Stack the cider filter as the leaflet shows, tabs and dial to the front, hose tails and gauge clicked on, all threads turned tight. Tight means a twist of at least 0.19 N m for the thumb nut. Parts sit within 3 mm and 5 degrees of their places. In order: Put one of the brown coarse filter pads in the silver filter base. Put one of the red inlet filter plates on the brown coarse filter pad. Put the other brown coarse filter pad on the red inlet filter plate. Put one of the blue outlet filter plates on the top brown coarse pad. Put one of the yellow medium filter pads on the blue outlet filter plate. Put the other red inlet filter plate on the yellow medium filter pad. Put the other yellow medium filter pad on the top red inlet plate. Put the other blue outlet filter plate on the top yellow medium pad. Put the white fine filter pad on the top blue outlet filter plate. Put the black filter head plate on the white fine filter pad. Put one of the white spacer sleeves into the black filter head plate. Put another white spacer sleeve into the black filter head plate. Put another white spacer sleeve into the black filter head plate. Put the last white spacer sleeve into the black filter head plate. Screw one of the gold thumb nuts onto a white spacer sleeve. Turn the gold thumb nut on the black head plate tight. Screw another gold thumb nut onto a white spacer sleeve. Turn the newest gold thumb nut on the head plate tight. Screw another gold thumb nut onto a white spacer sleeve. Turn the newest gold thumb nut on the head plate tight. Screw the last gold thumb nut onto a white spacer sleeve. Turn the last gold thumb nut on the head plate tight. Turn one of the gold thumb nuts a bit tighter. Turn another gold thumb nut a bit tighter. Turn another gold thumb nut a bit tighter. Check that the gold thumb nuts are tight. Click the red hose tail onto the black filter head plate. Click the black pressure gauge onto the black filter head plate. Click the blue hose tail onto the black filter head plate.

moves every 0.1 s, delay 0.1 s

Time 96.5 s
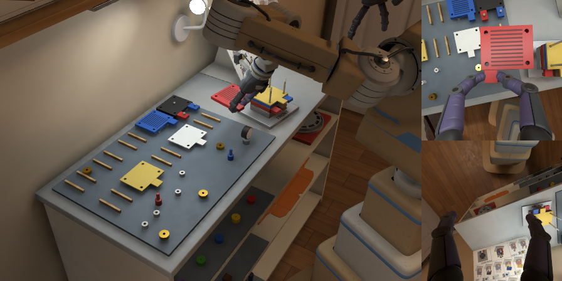C539 R623656577500600500415500448126t500426646i500574647e674573569 L523685520469590529569500573016t500516645i500483646e511598462

B511445501
B509452500
B508461500
B506472500
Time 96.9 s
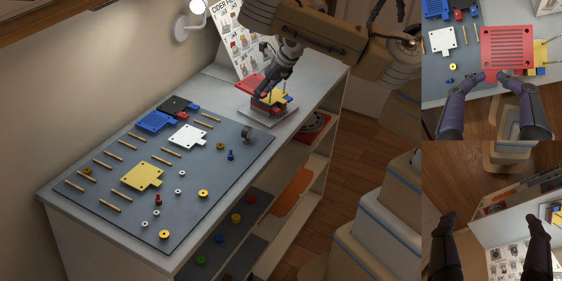C539 R639656593500600500415500448126t500426646i500574647e692573585 L540685535469590529569500573016t500516645i500483646e529598478

B503485500
Lt500465478i500551461
hold
hold
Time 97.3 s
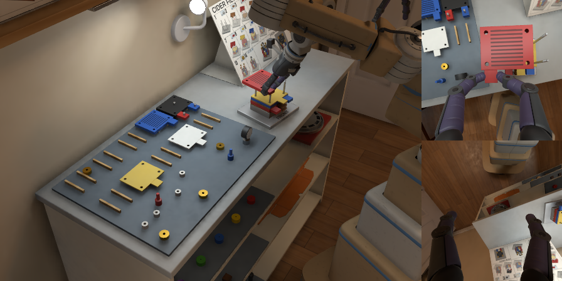C539 R643656597500600500415500448126t500426646i500574647e697573590 L544685539469590529569500573016t500516645i500483646e534598483

hold
hold
hold
hold
